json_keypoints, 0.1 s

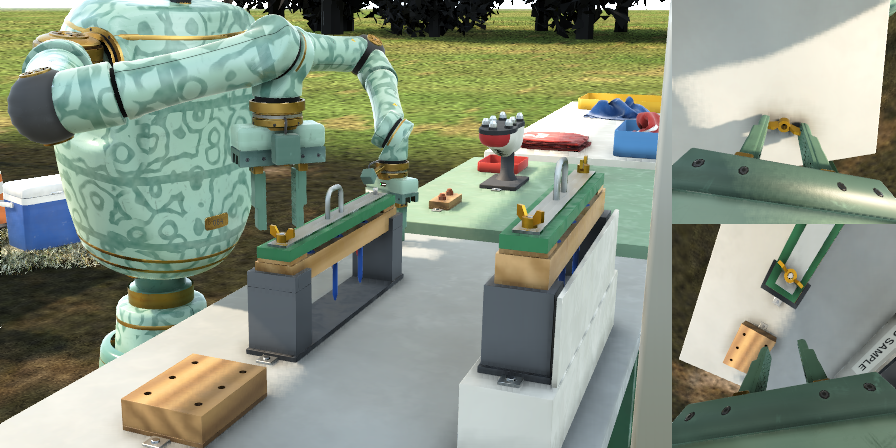R 530 -278 216, 0 1 -100, 56 83 0, 38. L 288 379 18, 1 -1 -100, -97 25 -1, 41. Base. Camera 1234 -1134 486, -57 79 -24, 81 58 0
{"right": {"points": [530.7, -279.6, 336.4, 513.8, -302.5, 216.3, 546.4, -254.5, 216.6]}, "left": {"points": [287.5, 380.1, 138.4, 258.9, 386.5, 18.1, 317.8, 371.1, 18.7]}, "base": [0.0, 0.0, 0.000]}

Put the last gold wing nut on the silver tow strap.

{"right": {"points": [530.8, -279.6, 336.3, 513.9, -302.5, 216.2, 546.6, -254.5, 216.5]}, "left": {"points": [287.9, 379.2, 157.0, 264.1, 384.3, 36.7, 313.4, 371.4, 37.2]}}
